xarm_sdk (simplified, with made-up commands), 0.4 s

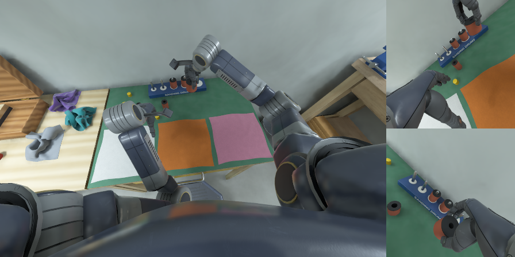R 596 -72 958, 0 0 -100, 98 18 0, 44, tips 15 16 124, 24 75 125, 6 75 125, -10 42 56, -22 42 51. L 411 117 925, 0 0 -100, -100 0 0, 96, tips 15 12 123, 21 -106 124, 4 -106 125, -13 -107 122, -28 -104 102. Base. Head -8 61. Camera 98 -10 1395, 48 -7 -87, -14 -99 0
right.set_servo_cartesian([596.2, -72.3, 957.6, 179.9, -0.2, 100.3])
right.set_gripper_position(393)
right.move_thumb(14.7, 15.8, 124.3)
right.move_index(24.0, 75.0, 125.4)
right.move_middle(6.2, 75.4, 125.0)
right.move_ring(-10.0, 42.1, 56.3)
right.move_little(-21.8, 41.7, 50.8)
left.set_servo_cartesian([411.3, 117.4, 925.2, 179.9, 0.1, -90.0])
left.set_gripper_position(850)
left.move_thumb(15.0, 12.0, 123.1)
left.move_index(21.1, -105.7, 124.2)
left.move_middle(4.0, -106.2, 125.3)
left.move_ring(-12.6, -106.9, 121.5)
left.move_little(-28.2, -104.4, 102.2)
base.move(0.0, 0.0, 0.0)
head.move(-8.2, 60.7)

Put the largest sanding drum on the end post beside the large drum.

right.set_servo_cartesian([650.8, -97.6, 977.3, 179.9, -0.2, 98.2])
right.set_gripper_position(265)
right.move_thumb(16.0, 36.5, 120.4)
right.move_index(22.8, 64.5, 123.5)
right.move_middle(6.0, 65.2, 122.2)
right.move_ring(-10.6, 42.5, 55.8)
right.move_little(-21.5, 41.7, 50.7)
left.set_servo_cartesian([411.3, 117.2, 925.2, 179.9, 0.1, -90.0])
base.move(-0.2, 0.1, 0.0)
